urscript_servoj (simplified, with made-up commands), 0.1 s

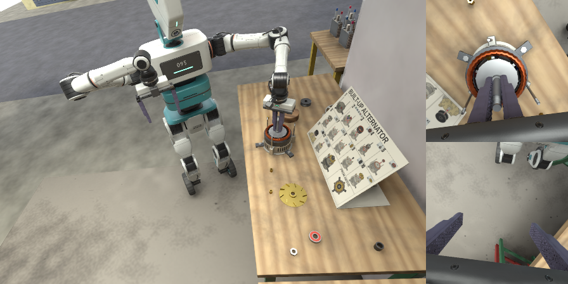R joints 119 46 -88 121 -61 98 -103, 334 -167 277, 0 0 -100, 0 100 0, 128. L joints 101 48 -106 85 -82 82 -18, 527 303 111, 0 0 -100, -79 -61 0, 15. Torso joints 397. Base. Camera 1207 -165 887, -69 15 -71, 37 92 -16
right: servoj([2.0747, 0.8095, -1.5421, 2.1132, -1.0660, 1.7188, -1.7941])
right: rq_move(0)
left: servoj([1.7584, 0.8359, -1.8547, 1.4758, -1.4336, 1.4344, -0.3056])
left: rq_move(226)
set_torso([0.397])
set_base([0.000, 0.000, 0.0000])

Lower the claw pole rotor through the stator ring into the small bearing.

right: servoj([2.0742, 0.8137, -1.5421, 2.1196, -1.0669, 1.7168, -1.7924])
left: servoj([1.7580, 0.8364, -1.8513, 1.4772, -1.4339, 1.4377, -0.3042])
left: rq_move(196)
